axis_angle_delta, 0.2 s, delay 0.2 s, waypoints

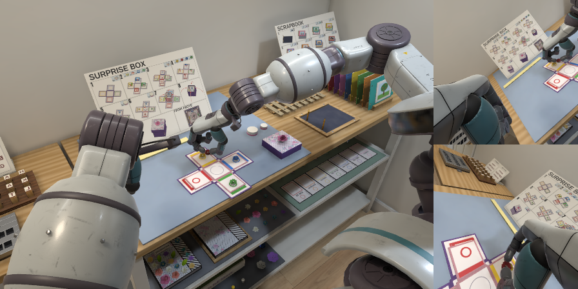R 758 84 879, 2 0 -100, 82 57 2, 6, tips 24 36 133, 27 70 136, 9 55 81. L 597 405 1030, 1 0 -100, -99 16 -1, 0, tips 29 -54 100, 26 -60 154, 9 -55 93. Base. Camera 67 549 1548, 64 -47 -61, -59 -81 0

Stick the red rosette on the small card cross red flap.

right position: -4.2 7.2 -1.2; rotation: -0.46 0.51 -0.73 0.5; gripper: 0.4; thumb: 0.0 0.1 -0.1; index: 0.1 -0.3 -0.2; middle: 0.0 0.0 0.0
left position: 0.0 -0.1 0.0; rotation: -0.50 -0.04 -0.87 0.7; thumb: 0.0 0.0 0.0; index: 0.0 0.0 0.0; middle: 0.0 0.0 0.0
base: 0.0 0.0 0.0
